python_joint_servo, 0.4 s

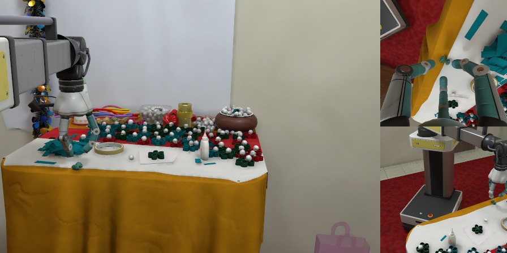R joints -52 132 160 0 -90 14, 504 574 829, 1 0 -100, 79 61 0, 39, tips 0 -28 147, 24 14 146, -24 13 146. Torso joints 591. Camera 112 -353 1142, 62 74 -25, 77 -64 2
arm.servo_j([-0.904, 0.132, 0.160, -0.007, -1.571, 0.243])
arm.gripper.move(0.039)
arm.move_thumb(0.000, -0.028, 0.147)
arm.move_index(0.024, 0.014, 0.146)
arm.move_middle(-0.024, 0.013, 0.146)
torso.move(0.591)

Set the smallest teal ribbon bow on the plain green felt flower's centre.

arm.servo_j([-0.905, 0.131, 0.160, -0.007, -1.571, 0.255])
arm.move_thumb(0.000, -0.028, 0.146)
arm.move_middle(-0.024, 0.014, 0.146)
torso.move(0.589)
